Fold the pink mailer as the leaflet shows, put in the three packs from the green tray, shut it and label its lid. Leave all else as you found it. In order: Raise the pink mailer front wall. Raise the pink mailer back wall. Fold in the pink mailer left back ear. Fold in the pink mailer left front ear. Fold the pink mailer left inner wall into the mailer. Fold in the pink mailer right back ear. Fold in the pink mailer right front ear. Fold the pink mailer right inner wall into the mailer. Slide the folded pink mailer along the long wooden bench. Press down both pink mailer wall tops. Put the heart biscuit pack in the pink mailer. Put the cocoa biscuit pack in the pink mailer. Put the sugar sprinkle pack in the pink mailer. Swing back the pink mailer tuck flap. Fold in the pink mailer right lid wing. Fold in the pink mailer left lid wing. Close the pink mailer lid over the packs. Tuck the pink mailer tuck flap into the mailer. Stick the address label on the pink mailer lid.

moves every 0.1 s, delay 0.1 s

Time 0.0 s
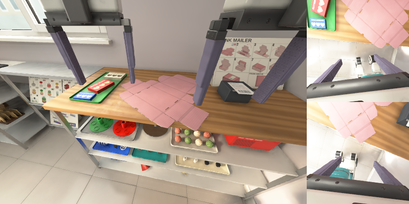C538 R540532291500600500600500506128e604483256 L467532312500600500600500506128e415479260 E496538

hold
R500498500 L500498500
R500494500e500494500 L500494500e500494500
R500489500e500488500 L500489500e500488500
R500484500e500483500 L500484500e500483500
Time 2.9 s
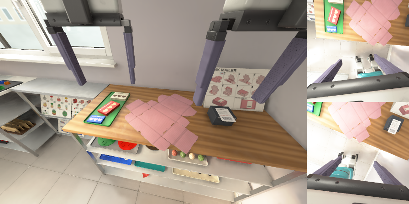C538 R540533291500600500600500506128e604484256 L467532312500600500600500506128e415479260 E496538

B501500499
B506500490
B514500473
L501501502 B523499456
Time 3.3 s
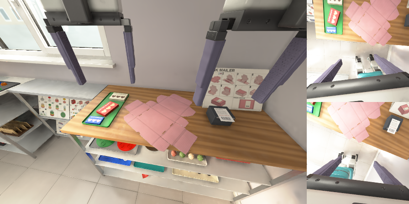C537 R540532291500600500600500506128e604484257 L467531312500600500600500506128e415479261 E496538

R502501502 B530498445
B532498442
B529499446
L500499499 B522499458
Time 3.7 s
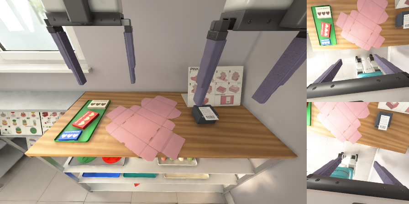C538 R540533291500600500600500506128e604484255 L467532312500600500600500506128e415479260 E496538

B512500476
hold
R498498498 L498499497
hold
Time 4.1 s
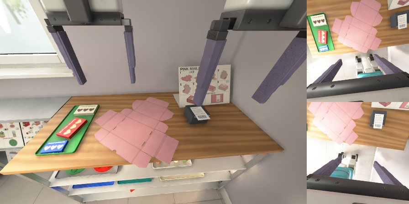C538 R540532291500600500600500506128e604484256 L467531312500600500600500506128e415479260 E496538

R500500501
hold
hold
hold
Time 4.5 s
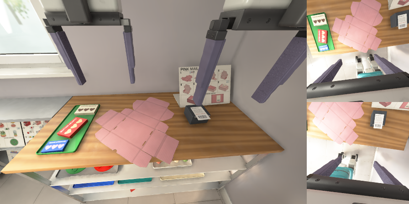C538 R540532291500600500600500506128e604483256 L467531312500600500600500506128e414479260 E496538

E500501
E504513
E511532
E515544
E513538
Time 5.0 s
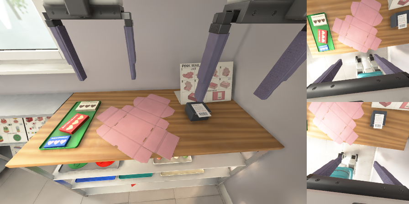C542 R542530291500600500600500503128e605482254 L469530314500600500600500503128e415477263 E498542

hold
hold
hold
hold
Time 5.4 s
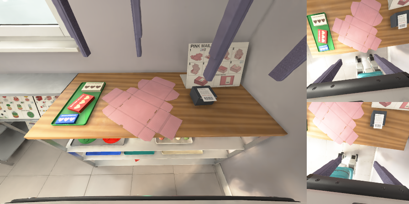C548 R544528291500600500600500500128e606479252 L472527316500600500600500500128e417474268 E500548

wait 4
L502501500499499499500
L505503499498497497500
L508505498498495495500
L511506497496494493500
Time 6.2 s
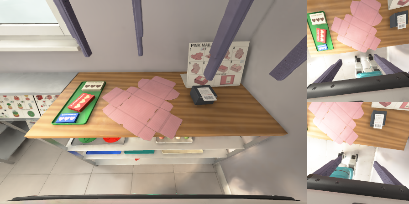C548 R544528291500600500600500500128e606479252 L474528316503600498600497503128e416475268 E500548

L514507496494492492500
L518508497493490490500e493511509
L520507496492488488500e490513510
L522506495490486487500e490514510
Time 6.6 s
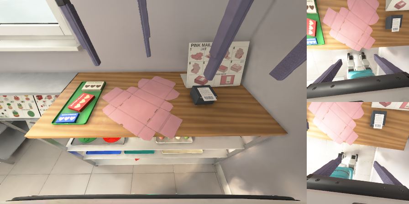C548 R544528291500600500600500500128e605479252 L481531314517598491597484517128e413479272 E500548

L524505494487484486500e490516511
L526503494484481486500e489518511
L527500495482480485500e488520511
L527496496479478484500e486522511
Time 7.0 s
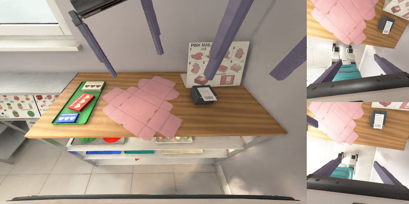C548 R544528291500600500600500500128e606479252 L492533312541589478584472547128e409487277 E500548

L526492497475476484500e485524511
L524488500472476485500e485525510
L522484504468475485500e485527509
L519481509464474485500e484529507
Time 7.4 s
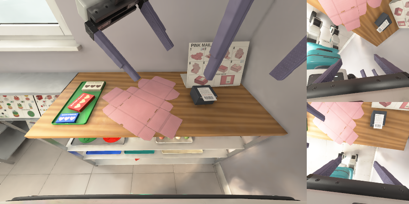C548 R544528291500600500600500500128e606479252 L503529311569565468554483582128e403498281 E500548

L514478515461474485500e483532506
L508476522457475485500e482533503
L501477528453476485500e482533501
L494479535450477485500e482534499
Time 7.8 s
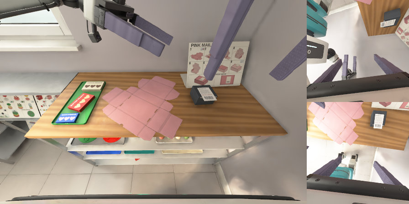C548 R544528291500600500600500500128e606479252 L508519319592526471519533592128e395511283 E500548

L486482541447479485500e482533496
L478487547445481484500e482535494
L470494553443483482500e483534492
L462504556441484480500e483532489
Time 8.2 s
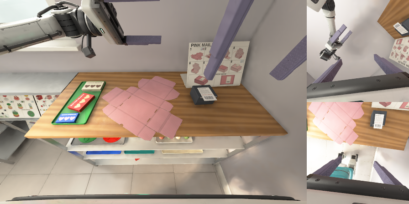C548 R544528291500600500600500500128e606479252 L501512338599489496511590543128e388526281 E500548

L456514558440485478500e482531485
L449525560439486475500e484530484
L443539563438485473500e485529482
L441558565438482472500e489528484
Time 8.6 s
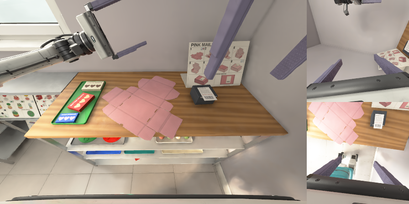C548 R544528291500600500600500500128e606479252 L480520365588472539544581461128e381539274 E500548

L450572559445479478500
L468575548457480489500
L486570536468482501500
L500564527476485511500
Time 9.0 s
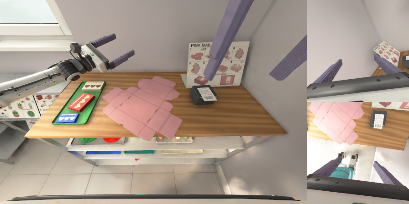C548 R544528291500600500600500500128e606479252 L462551389565496576575523438128e381546273 E500548

L509557519482490519500e519503519
L513549512486494524500e521500520
L513542506488496526500e523497521
L508535503489497526500e523495520
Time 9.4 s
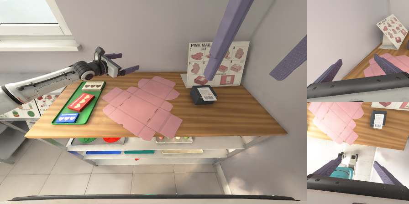C548 R544528291500600500600500500128e606479252 L466575396549533581576530442128e390546282 E500548

L503527501489498525500e523496518
L498521499489498522500e522496516
L492514498489497518500e519498512
L485508497488495514500e517500510
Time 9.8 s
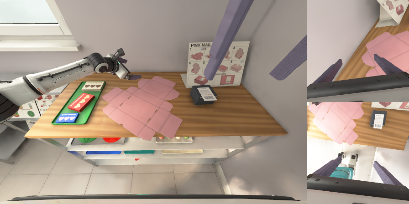C548 R544528291500600500600500500128e605479252 L466586396530560574564545438128e399545288 E500548

L478504496487493509500e513502507
L473502496487491504500e510504505
L471501495487490500500e508507503
L472501493488491498500e505507501
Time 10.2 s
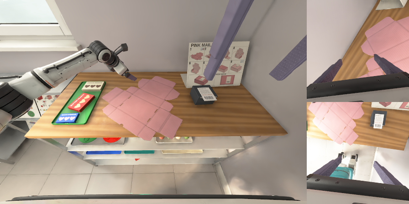C548 R544528291500600500600500500128e606479252 L456588394515576563566540437128e404547290 E500548

L475503491489491496500e503508500
L478504491490492495500e502507500
L480505491490493495500e502505500
L483504490491494496500e502504500
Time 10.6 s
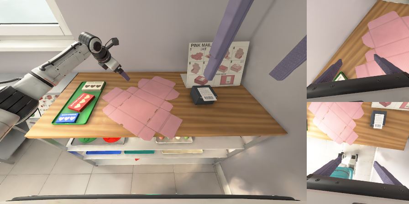C548 R544528291500600500600500500128e606479252 L445589390513585551576525440128e405550290 E500548

L486505490492495496500e501504500
L489504491493496496500e501503500
L491503491494497497500e501503500
L493503492495498498500e501503500
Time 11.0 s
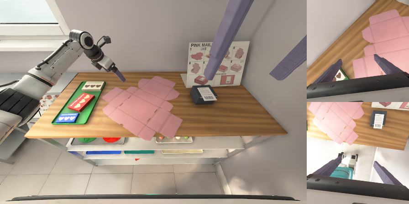C548 R544528291500600500600500500128e606479252 L440591386516589542581512443128e405552290 E500548

L495503494496498498500e501502500
L497502497497499498500e501500500
L498501498
hold
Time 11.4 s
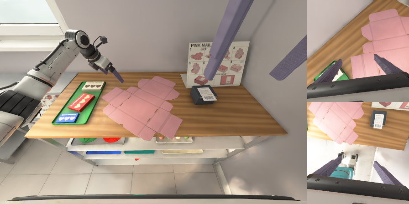C548 R544528291500600500600500500128e606479252 L438592384518591537583507444128e405552290 E500548

hold
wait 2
R499501500500501500500
R497502500500502501500
R495503500499504501500
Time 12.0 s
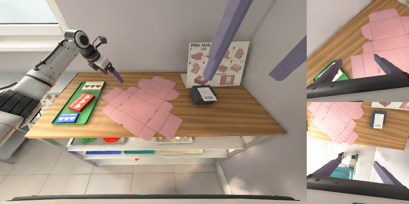C548 R543528291499600500600501498128e606479252 L437592384517591537583507444128e405552290 E500548

R494504500498506502500
R492506500498507502500
R490507500498509503500
R488508499498510503500
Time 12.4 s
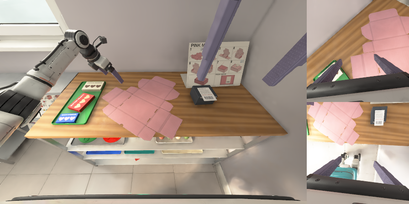C548 R540531291496600497599504487128e605479253 L437592384517591537583507444128e405552290 E500548

R487509499497512504500
R485509500496514504500
R484510500496516504500
R482511499496517504500
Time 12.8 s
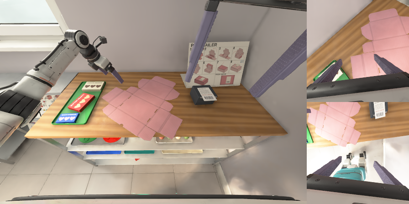C548 R533535291490599494594508466128e603479255 L437592384517591537583507444128e405552290 E500548

R481512498494518505500
R480513498493520505500
R478513498492522505500
R477513498491524505500
